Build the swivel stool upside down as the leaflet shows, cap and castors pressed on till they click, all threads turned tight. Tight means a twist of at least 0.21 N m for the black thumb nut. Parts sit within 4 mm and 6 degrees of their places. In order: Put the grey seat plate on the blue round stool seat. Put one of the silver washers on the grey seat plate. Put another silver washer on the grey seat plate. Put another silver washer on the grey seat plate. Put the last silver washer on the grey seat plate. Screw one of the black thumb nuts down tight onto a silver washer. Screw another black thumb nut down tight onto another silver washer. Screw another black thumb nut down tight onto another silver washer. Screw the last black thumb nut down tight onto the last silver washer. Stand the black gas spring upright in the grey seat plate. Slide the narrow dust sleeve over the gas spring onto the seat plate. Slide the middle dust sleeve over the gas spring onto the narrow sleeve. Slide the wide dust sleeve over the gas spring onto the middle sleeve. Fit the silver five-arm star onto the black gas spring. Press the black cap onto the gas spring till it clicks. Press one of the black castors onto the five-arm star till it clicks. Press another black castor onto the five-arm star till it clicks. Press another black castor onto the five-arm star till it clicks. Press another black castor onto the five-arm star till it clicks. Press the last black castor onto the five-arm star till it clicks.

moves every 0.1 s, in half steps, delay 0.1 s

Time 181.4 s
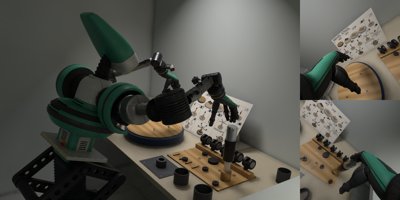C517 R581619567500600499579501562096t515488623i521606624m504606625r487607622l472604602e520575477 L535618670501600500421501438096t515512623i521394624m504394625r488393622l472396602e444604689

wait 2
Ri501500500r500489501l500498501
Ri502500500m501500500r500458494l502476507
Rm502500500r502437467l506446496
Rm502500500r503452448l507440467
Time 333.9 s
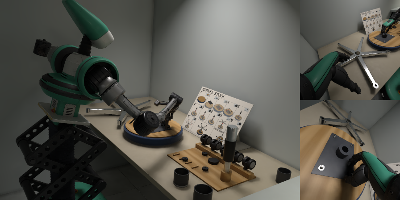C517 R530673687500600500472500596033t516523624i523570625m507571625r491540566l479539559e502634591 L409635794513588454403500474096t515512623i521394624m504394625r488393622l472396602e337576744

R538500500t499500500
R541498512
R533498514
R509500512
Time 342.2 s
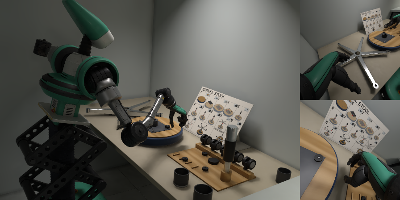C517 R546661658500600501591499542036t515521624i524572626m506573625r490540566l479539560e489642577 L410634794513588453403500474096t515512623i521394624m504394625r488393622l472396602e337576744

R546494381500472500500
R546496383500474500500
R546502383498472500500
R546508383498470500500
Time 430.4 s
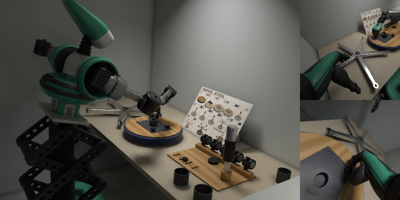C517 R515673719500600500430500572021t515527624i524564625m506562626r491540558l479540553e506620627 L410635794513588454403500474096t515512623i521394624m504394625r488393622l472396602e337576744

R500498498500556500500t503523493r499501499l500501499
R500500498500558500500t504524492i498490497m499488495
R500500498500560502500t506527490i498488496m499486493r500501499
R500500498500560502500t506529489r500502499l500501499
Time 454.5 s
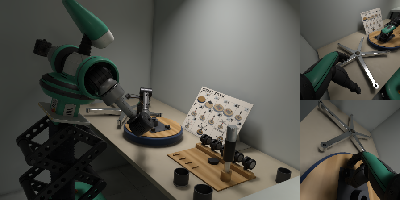C517 R493672709504600498482503598039t510517624i524570625m506571625r490540566l479539560e496640604 L410635794512588454403500474096t515512623i521394624m504394625r488393622l472396602e337576744

R479500473500490502500t507508500
R500498460500492502500t505509500
R527498471502492500500t501502500
R542500494500492500500t499499500
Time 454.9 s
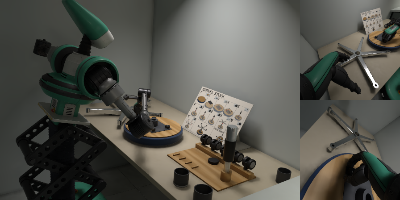C517 R490672703503600499476502597032t517525624i524571625m506573626r490540566l479539560e496640599 L409635795513588454403500474096t515512623i521394624m504394625r488393622l472396602e337576744

R553500509500492500500t498498500m500496499
R547500516500492502500m499494499
R517500527500492502500i499495500
R482500537500492500500i499494500m500499500
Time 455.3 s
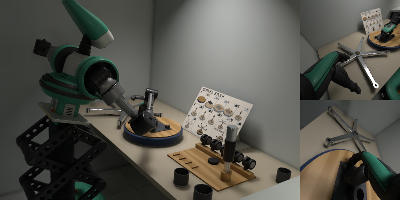C517 R498672706503600499469501595034t515523624i524573625m506571625r490540566l479539560e499638601 L409635795513588454403500474096t515512623i521394624m504394625r488393622l472396602e337576744

R461500524500490500500i500498500m500501500
R462500502500490500500i500501500
R461500488500490500500i500501500
R463500482500492502500t506505500
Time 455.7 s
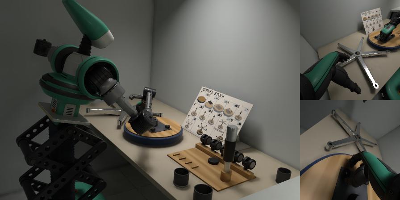C517 R492672709503600499463502593039t509517624i524571625m506571625r490540566l479539560e498638605 L410635794512588454403500474096t515512623i521394624m504394625r488393622l472396602e337576744

R482498471500492502500t507508500
R510498459500492502500t505509499
R533500476500492502500t501502500
R542500502500490502500t499499500
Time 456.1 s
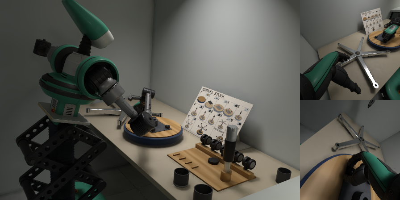C517 R490672703502600500457501590033t517525624i524571625m506574626r490540566l479539560e498638600 L409635795513588454403500474096t515512623i521394624m504394625r488393622l472396602e337576744

R549500520500492500500m500495499
R543502524500492500500m500494499
R512500529500492500500
R474500531500492500500i499494499m500500501
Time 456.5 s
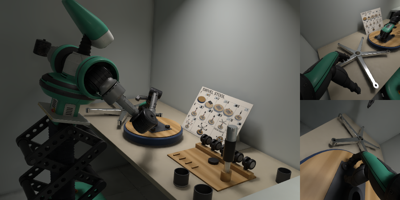C517 R498672707501600500451501587034t515523624i524573626m507570625r490540566l479539560e500636604 L409635795513588454403500474096t515512623i521394624m504394625r488393622l472396602e337576744

R457500516500492500500i500498499m500501500
R464500496500492500500
R465500482500490500500i500501501
R467500476500490502500t506505500i500501501e503502480
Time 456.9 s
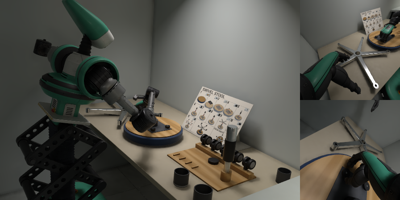C517 R492672709501600500446501584038t510517625i524570625m507571625r490540566l479539560e499636608 L410635794512588454403500474096t515512623i521394624m504394625r488393622l472396602e337576744

R488500467500490502500t507508499
R518498463500492502500t505508499
R537498482500492502500t500502500
R539500512500492502500t499499500
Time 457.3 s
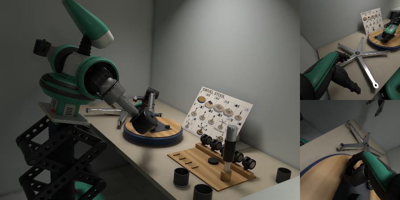C517 R491672702500600500440500580033t517524624i524571626m507573626r490540566l479539560e500636603 L409635794513588454403500474096t515512623i521394624m504394625r488393622l472396602e337576744

R536500534500492500500t498498500m499495499
R528500541500492500500t499499500m499494499
R518500529i499497499
Rm500500501
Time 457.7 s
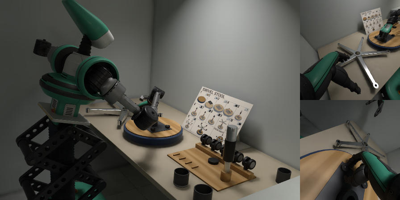C517 R497672709499600500435500576033t515523624i524571626m506570625r490540566l479539560e501634610 L410635795513588454403500474096t515512623i521394624m504394625r488393622l472396602e337576744

Rm500501500
hold
hold
hold
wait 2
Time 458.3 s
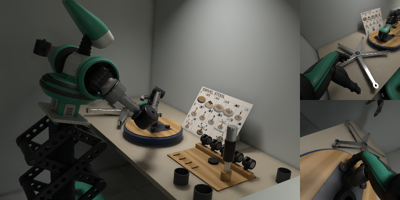C517 R497672709500600500435500576033t515523624i524570625m506571625r490540566l479539560e501633611 L410635794513588454403500474096t515512623i521394624m504394625r488393622l472396602e337576744

R484498505
R468498510
R464498500
R469500486
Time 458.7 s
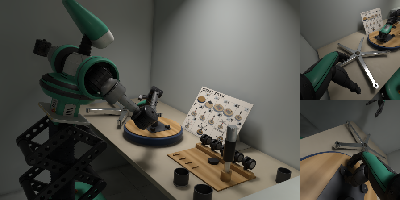C517 R494672710500600500435500576035t514521624i524570625m506571625r490540566l479539560e501634612 L410635794513588454403500474096t515512623i521394624m504394625r488393622l472396602e337576744

R469500476
R471500473t507506500
R492500468t508509500
R520500465t506509499
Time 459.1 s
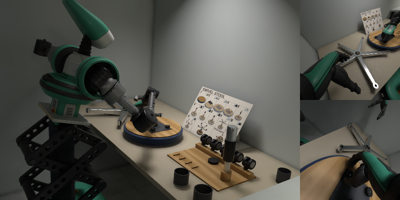C517 R488672705500600500435500576036t514519625i524570625m506571625r490540566l479539560e500636607 L410634794513588454403500474096t515512623i521394624m504394625r488393622l472396602e337576744

R535500484t501503500
R537498512t498499500
R544500530t498498500
R538500534m499494499
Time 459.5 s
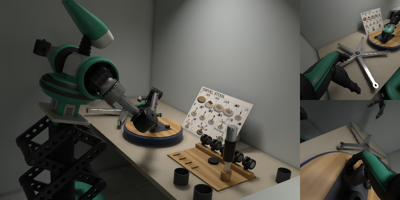C517 R494672704499600500435499576035t516524624i524573625m507574626r490540566l479539560e501635605 L409634794513588454403500474096t515512623i521394624m504394625r488393622l472396602e337576744

R506500532500500498500m500497500
R469500526i499495499m500499500
R456498508i500499500m500501500
R463498488m500501500
